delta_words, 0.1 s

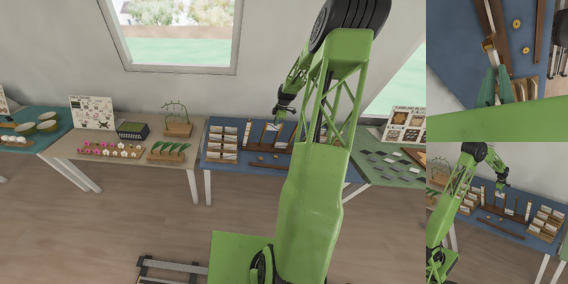R 433 608 796, 1 100 1, -12 1 -99, 10. Base. Camera 1588, 0 70 72, 100 0 0

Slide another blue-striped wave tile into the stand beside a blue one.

R down 52 tipaway 3 close 3 B500500500
